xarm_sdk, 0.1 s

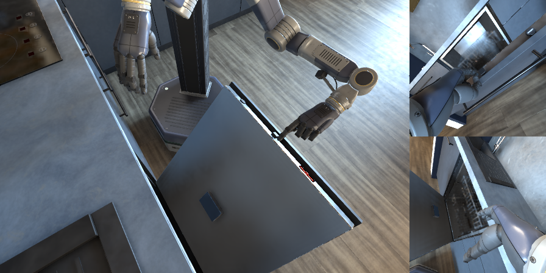R 423 67 937, 0 0 -100, 100 0 0, 96, tips 15 -12 123, 21 106 124, 4 106 125, -13 107 122, -28 104 102. L 384 500 694, 29 -20 -94, -64 69 -34, 0, tips 33 -78 95, 28 -110 121, 6 -40 64, -10 -37 59, -22 -38 55. Camera 792 311 1348, -46 -14 -88, -23 97 -3
right.set_servo_cartesian([422.9, 66.8, 937.5, -179.9, 0.1, 90.0])
right.set_gripper_position(850)
right.move_thumb(14.9, -12.0, 123.1)
right.move_index(21.1, 105.6, 124.2)
right.move_middle(3.9, 106.3, 125.3)
right.move_ring(-12.6, 106.7, 121.6)
right.move_little(-28.2, 104.3, 102.2)
left.set_servo_cartesian([383.9, 499.9, 693.9, -160.0, 3.9, -135.8])
left.set_gripper_position(0)
left.move_thumb(32.8, -78.2, 94.7)
left.move_index(28.5, -110.0, 121.3)
left.move_middle(5.8, -39.7, 63.9)
left.move_ring(-10.1, -37.4, 58.6)
left.move_little(-21.9, -37.7, 54.6)

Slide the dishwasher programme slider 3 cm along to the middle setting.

right.set_servo_cartesian([422.7, 66.9, 937.4, -179.9, 0.1, 90.0])
left.set_servo_cartesian([376.6, 493.1, 693.0, -159.9, 3.9, -135.8])
left.move_thumb(32.7, -78.5, 94.8)
left.move_index(28.4, -109.9, 121.4)
left.move_middle(5.8, -39.7, 63.8)
left.move_ring(-10.1, -37.5, 58.3)
left.move_little(-21.6, -37.8, 54.6)
